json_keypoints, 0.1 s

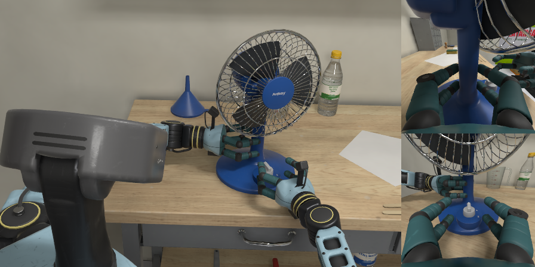R 651 187 77, 44 90 -4, 90 -44 0, 56, tips 19 -36 131, 19 36 131, -19 36 131, -19 -36 131. L 699 292 89, 60 -80 -1, -80 -60 0, 26, tips 18 21 129, 19 -21 130, -19 -21 130, -19 21 130. Camera -102 -336 681, 60 63 -49, 73 -69 2
{"right": {"points": [598.0, 79.7, 82.1, 617.3, 203.9, 77.4, 685.2, 170.3, 77.3], "thumb": [18.6, -36.1, 130.8], "index": [18.6, 35.8, 130.9], "middle": [-18.6, 35.8, 130.9], "ring": [-18.6, -35.8, 130.9]}, "left": {"points": [626.1, 387.2, 89.9, 680.2, 277.7, 88.8, 716.9, 305.5, 88.7], "thumb": [18.2, 21.1, 129.4], "index": [18.6, -21.0, 130.2], "middle": [-18.6, -21.5, 130.2], "ring": [-18.6, 21.4, 129.9]}}

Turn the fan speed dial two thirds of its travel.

{"right": {"points": [606.4, 95.4, 75.9, 626.3, 219.5, 71.3, 693.9, 185.6, 71.1], "thumb": [18.6, -35.6, 130.6], "index": [18.6, 36.0, 130.9], "middle": [-18.6, 36.0, 130.9], "ring": [-18.6, -36.0, 130.9]}, "left": {"points": [625.0, 386.1, 88.2, 685.0, 281.0, 86.7, 710.0, 300.0, 86.6], "thumb": [18.6, -3.6, 118.3], "index": [18.6, 17.2, 108.2], "middle": [-18.6, 16.9, 108.3], "ring": [-18.6, -16.4, 108.2]}}
